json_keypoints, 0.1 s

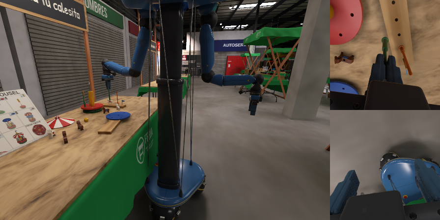R 42 -563 856, 0 0 -100, -98 18 0, 94. L 184 643 956, 1 0 -100, 91 -41 1, 6. Base. Camera -1096 -176 1168, 94 20 -28, 21 -98 1
{"right": {"points": [42.5, -562.2, 976.2, 98.3, -572.7, 856.1, -13.8, -552.4, 856.3]}, "left": {"points": [182.8, 642.6, 1075.6, 195.8, 637.3, 955.6, 171.8, 647.9, 955.5]}, "base": [0.0, 0.0, 0.000]}

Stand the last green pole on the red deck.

{"right": {"points": [42.2, -562.0, 976.1, 98.1, -572.5, 856.0, -14.1, -552.2, 856.2]}, "left": {"points": [135.5, 656.0, 1087.4, 145.3, 652.0, 967.4, 126.8, 660.2, 967.3]}, "base": [0.2, 0.1, 0.000]}
